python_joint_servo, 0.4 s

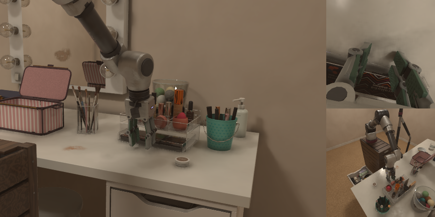R joints -75 54 80 3 35 -12, 505 593 33, 2 20 -98, -100 9 0, 45. Camera 866 -320 346, -30 93 -21, 95 32 5
arm.servo_j([-1.307, 0.947, 1.388, 0.060, 0.606, -0.216])
arm.gripper.move(0.045)

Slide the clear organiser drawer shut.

arm.servo_j([-1.312, 0.977, 1.323, 0.056, 0.637, -0.207])
